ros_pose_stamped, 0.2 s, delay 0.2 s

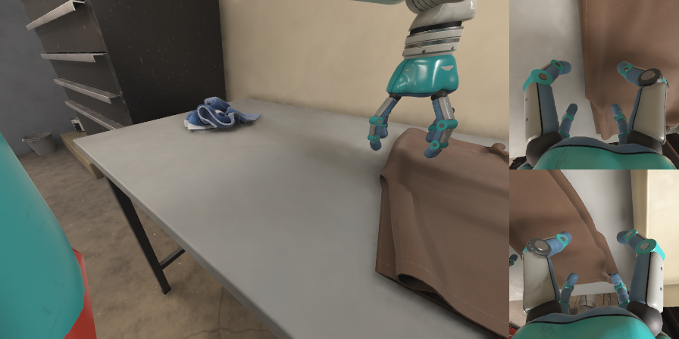R 518 -194 936, 1 10 -99, -85 -53 -6, 84, tips 0 -49 123, 49 0 123, 0 49 123, -49 0 123. L 545 80 864, 0 -13 -99, 75 -65 9, 85, tips 0 50 123, 50 0 123, 0 -49 123, -50 0 123. Base. Head 43 32. Camera 143 61 992, 62 58 -52, 68 -73 0
right_pose: {position: {x: 0.5183, y: -0.1939, z: 0.9362}, orientation: {x: -0.874, y: 0.483, z: 0.021, w: 0.048}}
right_gripper: {position: 0.0840}
right_thumb: {thumb_x: 0.0000, thumb_y: -0.0488, thumb_z: 0.1232}
right_index: {index_x: 0.0491, index_y: 0.0000, index_z: 0.1233}
right_middle: {middle_x: 0.0000, middle_y: 0.0486, middle_z: 0.1230}
right_ring: {ring_x: -0.0488, ring_y: 0.0000, ring_z: 0.1229}
left_pose: {position: {x: 0.5451, y: 0.0797, z: 0.8642}, orientation: {x: 0.908, y: 0.414, z: -0.025, w: 0.060}}
left_gripper: {position: 0.0852}
left_thumb: {thumb_x: 0.0000, thumb_y: 0.0498, thumb_z: 0.1229}
left_index: {index_x: 0.0497, index_y: 0.0000, index_z: 0.1232}
left_middle: {middle_x: 0.0000, middle_y: -0.0489, middle_z: 0.1230}
left_ring: {ring_x: -0.0495, ring_y: 0.0000, ring_z: 0.1234}
base: {forward: 0.0000, left: 0.0000, turn_left: 0.000}
head: {pan: 0.751, tilt: 0.551}

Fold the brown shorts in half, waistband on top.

right_pose: {position: {x: 0.5481, y: -0.1676, z: 0.9210}, orientation: {x: -0.917, y: 0.393, z: 0.023, w: 0.060}}
right_gripper: {position: 0.0847}
right_thumb: {thumb_x: 0.0000, thumb_y: -0.0496, thumb_z: 0.1231}
right_index: {index_x: 0.0488, index_y: 0.0000, index_z: 0.1231}
right_middle: {middle_x: 0.0000, middle_y: 0.0490, middle_z: 0.1230}
right_ring: {ring_x: -0.0491, ring_y: 0.0000, ring_z: 0.1229}
left_pose: {position: {x: 0.5453, y: 0.0790, z: 0.8646}, orientation: {x: 0.908, y: 0.414, z: -0.025, w: 0.060}}
left_gripper: {position: 0.0855}
left_thumb: {thumb_x: 0.0000, thumb_y: 0.0493, thumb_z: 0.1229}
left_index: {index_x: 0.0502, index_y: 0.0000, index_z: 0.1229}
left_middle: {middle_x: 0.0000, middle_y: -0.0490, middle_z: 0.1229}
left_ring: {ring_x: -0.0494, ring_y: 0.0000, ring_z: 0.1234}
base: {forward: 0.0002, left: 0.0000, turn_left: 0.000}
